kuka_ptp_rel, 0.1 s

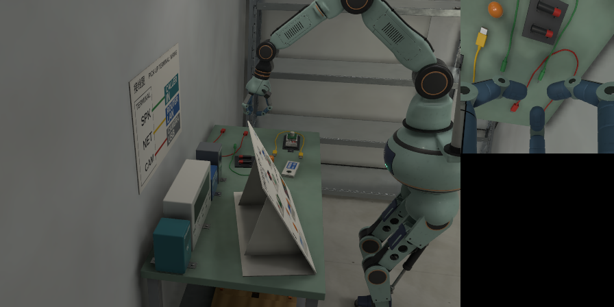R joints 5 36 89 4 38 -4, 593 -41 173, 19 2 -98, 98 -6 19, 26, tips 0 -21 132, 18 10 133, -18 10 133. Torso joints 297. Base. Camera 416 1571 797, 14 -89 -44, -99 -17 1

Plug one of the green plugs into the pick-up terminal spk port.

PTP_REL {A1 -0.12, A2 4.79, A3 -6.74, A4 -1.63, A5 4.32, A6 -1.62}
GRIP(26.2)
